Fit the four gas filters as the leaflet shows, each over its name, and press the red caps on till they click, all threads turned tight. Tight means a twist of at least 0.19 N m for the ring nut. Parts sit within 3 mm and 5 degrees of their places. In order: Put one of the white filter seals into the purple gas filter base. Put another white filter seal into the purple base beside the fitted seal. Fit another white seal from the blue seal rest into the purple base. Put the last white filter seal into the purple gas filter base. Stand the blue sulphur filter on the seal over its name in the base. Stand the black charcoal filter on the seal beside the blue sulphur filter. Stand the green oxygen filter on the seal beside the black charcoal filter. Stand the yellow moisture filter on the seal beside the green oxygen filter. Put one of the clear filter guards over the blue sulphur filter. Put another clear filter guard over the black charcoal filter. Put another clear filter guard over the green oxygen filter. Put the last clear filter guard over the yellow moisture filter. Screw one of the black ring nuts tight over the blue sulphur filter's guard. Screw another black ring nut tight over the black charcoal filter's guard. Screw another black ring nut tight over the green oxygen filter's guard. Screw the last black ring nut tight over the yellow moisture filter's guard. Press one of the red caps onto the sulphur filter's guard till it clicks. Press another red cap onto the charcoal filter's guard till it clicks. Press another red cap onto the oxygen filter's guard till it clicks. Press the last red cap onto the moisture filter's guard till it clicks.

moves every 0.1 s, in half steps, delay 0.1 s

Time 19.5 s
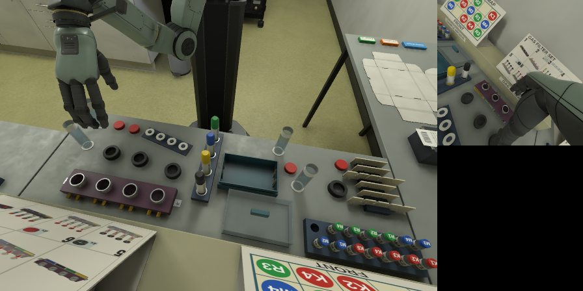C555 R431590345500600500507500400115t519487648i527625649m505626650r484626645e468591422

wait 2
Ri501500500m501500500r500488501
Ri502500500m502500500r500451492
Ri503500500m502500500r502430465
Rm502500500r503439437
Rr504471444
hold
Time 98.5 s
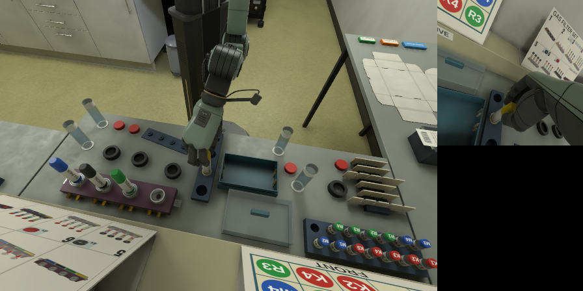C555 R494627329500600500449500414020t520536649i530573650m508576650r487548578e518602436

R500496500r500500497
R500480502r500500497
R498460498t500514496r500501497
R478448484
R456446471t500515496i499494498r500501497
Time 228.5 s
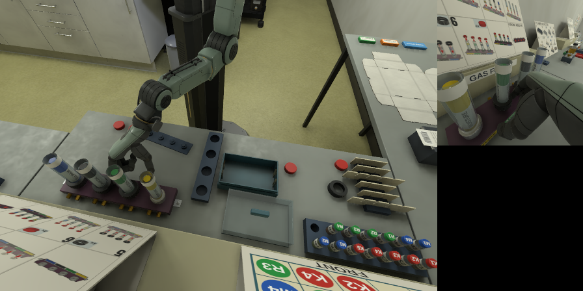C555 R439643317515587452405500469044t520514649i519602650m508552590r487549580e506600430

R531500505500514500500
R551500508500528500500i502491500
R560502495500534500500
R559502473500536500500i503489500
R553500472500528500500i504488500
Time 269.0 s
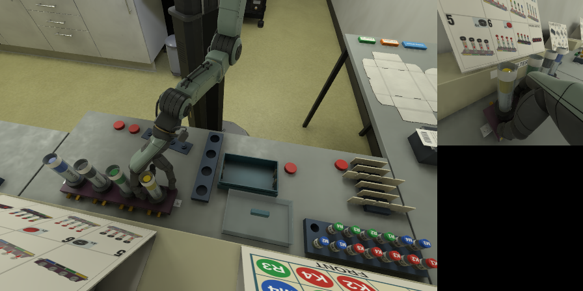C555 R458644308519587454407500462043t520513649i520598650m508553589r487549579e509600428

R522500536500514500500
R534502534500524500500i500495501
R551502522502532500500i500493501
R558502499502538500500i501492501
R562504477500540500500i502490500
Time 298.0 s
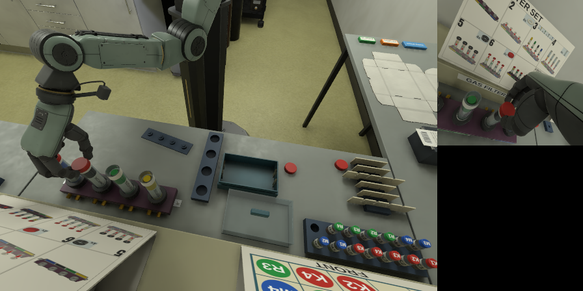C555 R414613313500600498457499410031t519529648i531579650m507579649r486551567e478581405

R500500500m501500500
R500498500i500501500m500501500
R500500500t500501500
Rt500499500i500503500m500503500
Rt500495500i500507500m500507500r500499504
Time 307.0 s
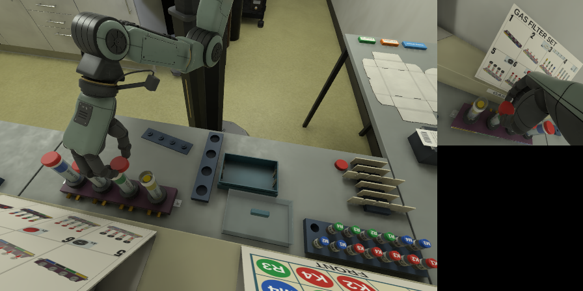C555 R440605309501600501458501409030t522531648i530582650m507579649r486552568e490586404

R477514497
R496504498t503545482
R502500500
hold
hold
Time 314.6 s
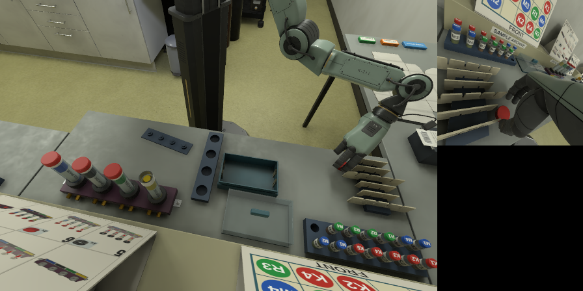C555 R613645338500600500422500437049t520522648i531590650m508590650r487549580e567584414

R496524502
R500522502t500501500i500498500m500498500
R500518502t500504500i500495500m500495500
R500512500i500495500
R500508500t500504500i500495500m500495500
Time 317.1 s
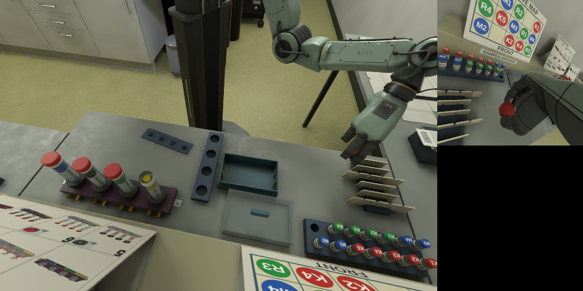C555 R600617329500600500427500432031t519529648i532580650m508579649r487551568e561586411

R423436458500492502500
R421442461500492502500
R417446463500494500500
R413450464500494500500
R410454466500494502500
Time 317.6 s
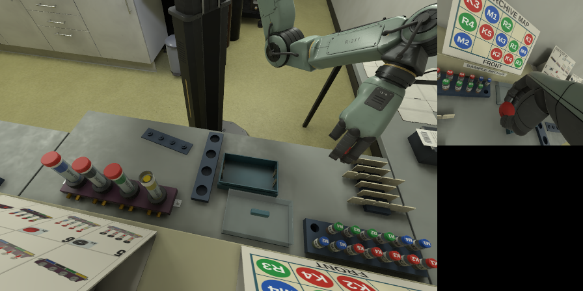C555 R578600318501600500432501427031t519529648i532580650m508579649r487551567e553585404

R408456468500494502500
R406460470500494500500
R403464475498494500500
R401468479498494502500
R399470483500494502500
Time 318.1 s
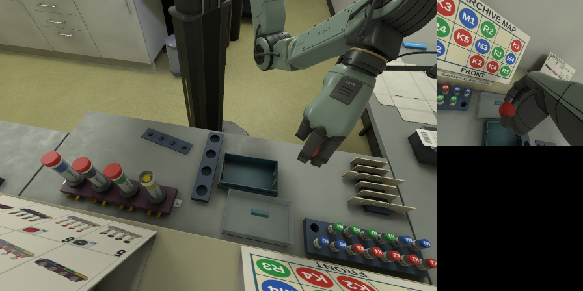C555 R552588309501600500437501423031t519529648i532580650m508579649r487551567e543585397

R398472487500494500500
R396474492500494500500
R397478496500494500500
R395480498498494502500
R396484502498494502500
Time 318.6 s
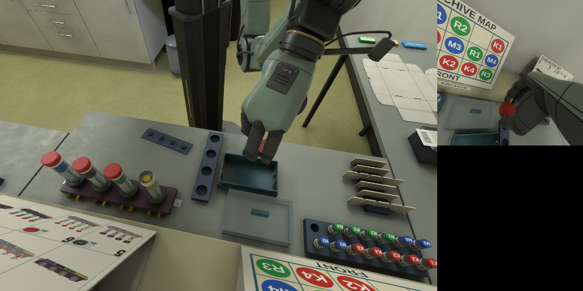C555 R523580306501600500442501419031t519529648i532580650m508579649r487551567e529584393

R394486508500494500500
R395492512500494500500
R395496516500494500500
R396504520500494502500
R398512524500494502500
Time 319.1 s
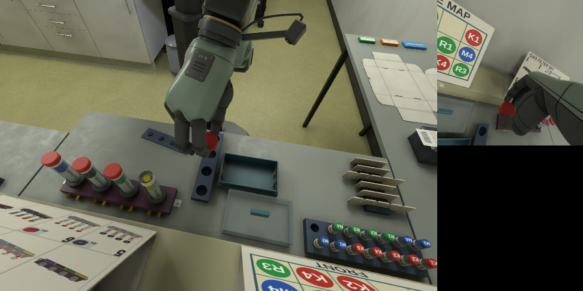C555 R494577308501600500447500415031t519529648i532580650m508579649r487551567e513584393

R402526527500494500500
R408540525498494500500
R419558509498494500500
R431572492500494500500
R447582474500494500500
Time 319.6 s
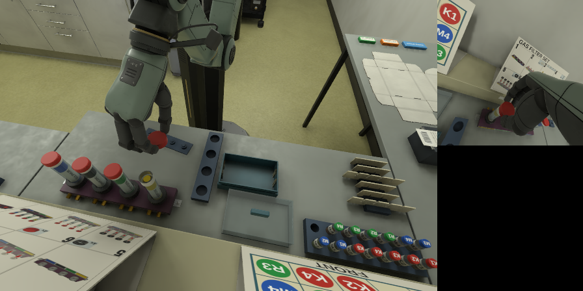C555 R468586313501600500452500412031t519529648i532580650m508579649r487551567e500588401

R463586462500494502500
R478570462
R489550471
R496524484
hold
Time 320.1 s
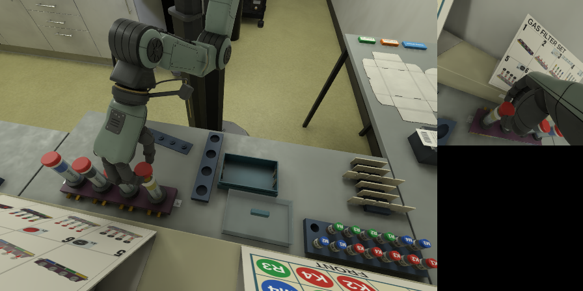C555 R458606305501600501456501410031t519529648i532580650m508579649r487551567e498588404

R502498500498500500500
hold
hold
R500510498
R502518498498500500500
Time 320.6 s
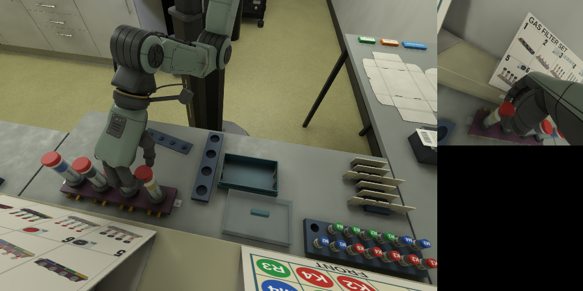C555 R458607305500600500456500410031t519529648i532580650m508579649r487551567e498589404

R502522500
R502522502
R500524502
R500524500
R500528500
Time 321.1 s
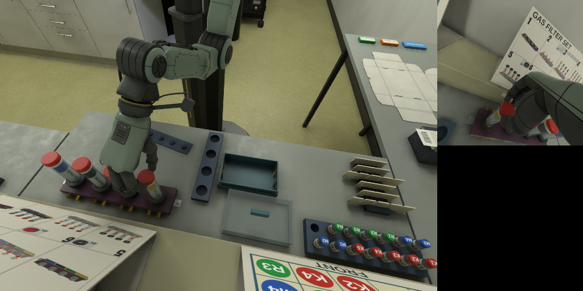C555 R458612305500600499456499410031t519530648i532580650m508579649r487551567e499590406

R500536500
R500536500
hold
hold
R502524500
R502516500
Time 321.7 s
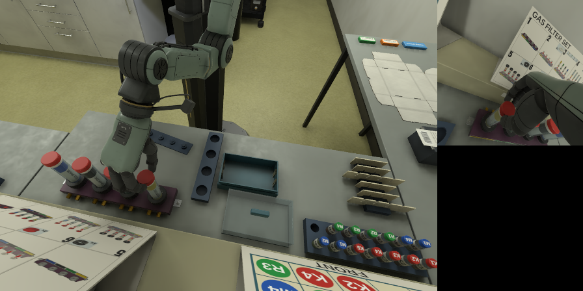C555 R457613304500600498456498410030t519529648i532579649m508579649r487551567e499590406

R500508500
R500500500t504535488i497483495m499484494
R500500500t501513497i499494498m500494498
R500500500t500499500i500501500m501500500
R500498502m501500500
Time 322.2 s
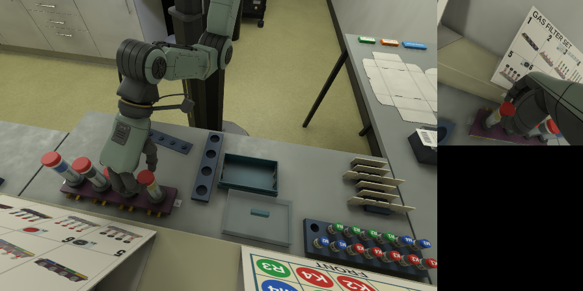C555 R457613304500600499456499410031t519529648i532580650m507579649r487551567e499590406

Ri500501500m500501500
Rt500501500i500501500
Rt500499499i500503500m500503499
R502500500t500495499i500507500m500507499r500499504
Rt500493500i499509500m500511500r500497507
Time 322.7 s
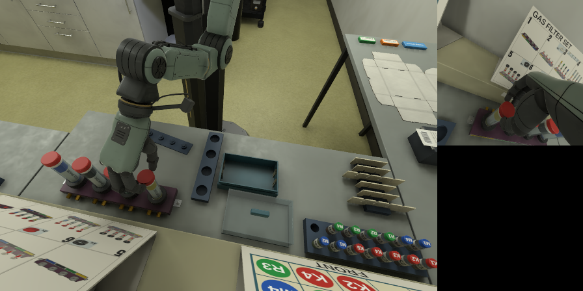C555 R458613305500600499456499410038t519526648i532583650m508582649r487551567e499590406

R500500500t500495500i499506500m500507501r500498509
Rt500499501r500499507
R500496500r500500505
R500482502r500500503
R501468508t500501500r500500502
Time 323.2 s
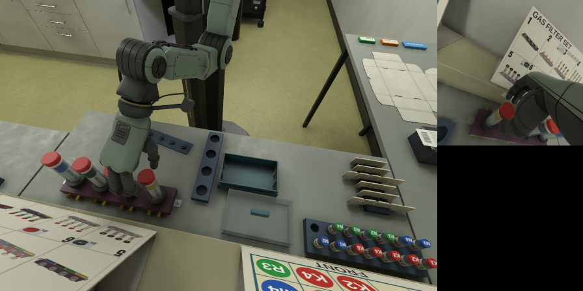C555 R458612305500600499456499410050t519521649i531590650m508591650r487549578e499590406

R506460532
R513460557
R515472577
R516486589
R516496591
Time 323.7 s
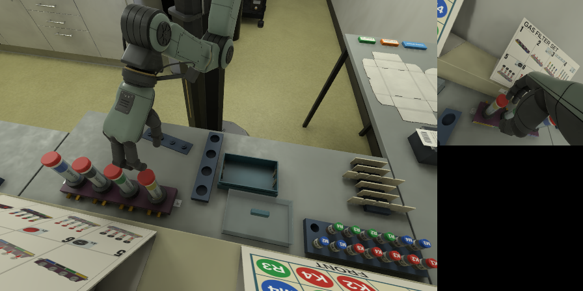C555 R460603318500600498456498410049t519522649i531590650m508591650r487549579e500593411

R518498585
R514500567
R509500547
R505500524
hold
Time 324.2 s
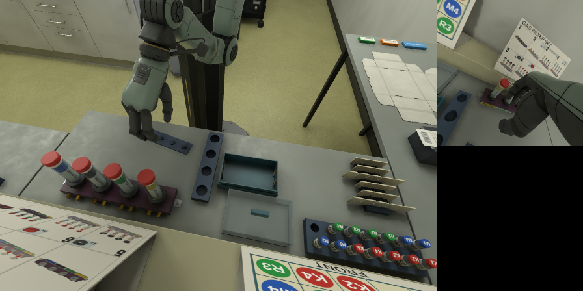C555 R464602336500600498456499410049t519522649i531590650m508590650r487549579e505599425

R498502500
hold
hold
hold
R502500502
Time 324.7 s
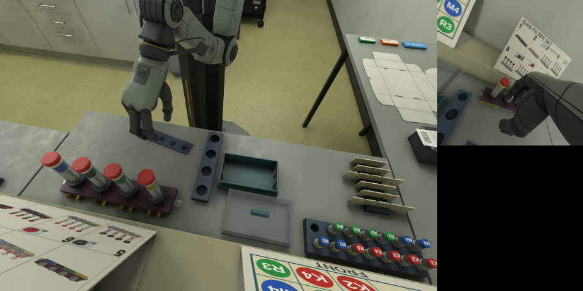C555 R463602337500600499456499410049t519522649i531590650m508591650r487549579e505599425

hold
hold
hold
hold
hold
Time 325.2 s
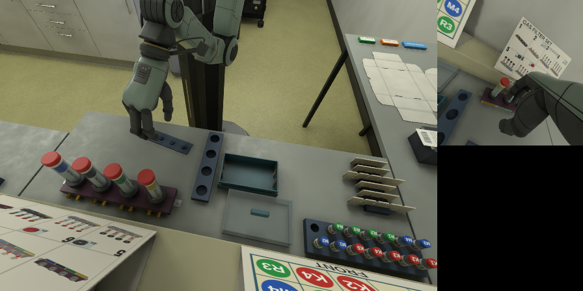C555 R464602337500600499456499410049t519522649i531590650m508591650r487549579e505599425

hold
hold
hold
hold
hold
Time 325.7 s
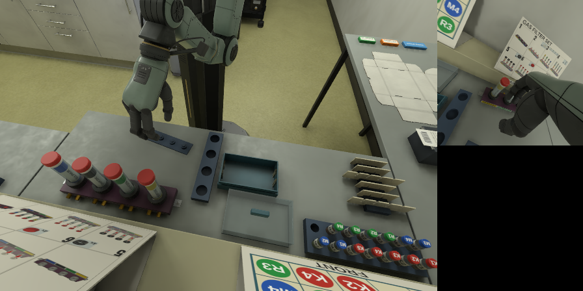C555 R464602337500600499456499410049t519522649i531590650m508591650r487549579e505599425

done
